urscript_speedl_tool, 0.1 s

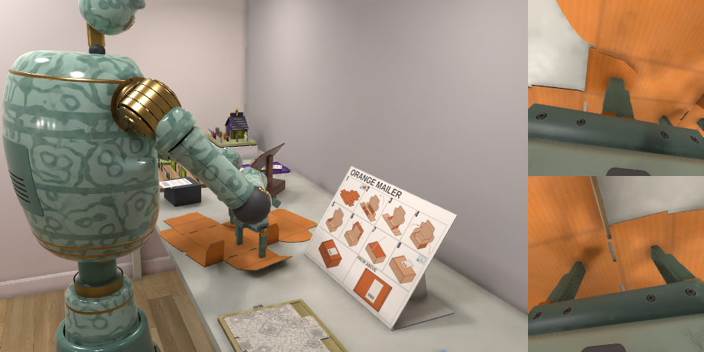R -24 642 1331, 0 100 1, 65 0 -76, 100. L -86 634 1520, 10 99 -11, 65 -15 -74, 0. Base. Camera 1456, 1 30 96, 100 -3 0

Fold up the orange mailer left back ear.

speedl(in_tool([0.000, 0.000, 0.000, 0.00, 0.00, 0.00]), a=5) # right
rq_move(23) # right
speedl(in_tool([-0.036, -0.021, -0.175, -0.12, -0.01, -0.02]), a=5) # left
rq_move(255) # left
set_base([0.000, 0.000, 0.00])
